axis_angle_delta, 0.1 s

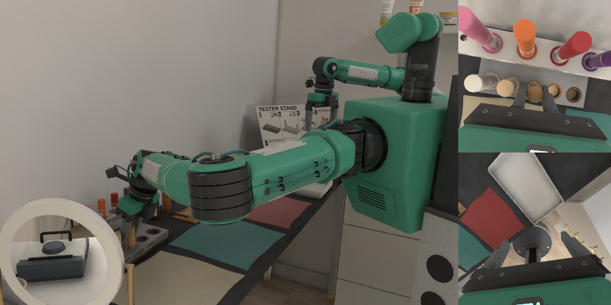R 485 -123 266, 0 0 -100, 0 -100 0, 110. L 403 636 67, 31 18 -93, 49 -87 -1, 29. Base. Camera -581 1009 567, 79 -55 -26, -56 -83 3

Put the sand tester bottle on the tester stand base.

right position: 0.0 0.1 0.0
left position: 0.0 0.0 -0.1; rotation: -0.88 0.48 0.00 0.6; gripper: 3.9
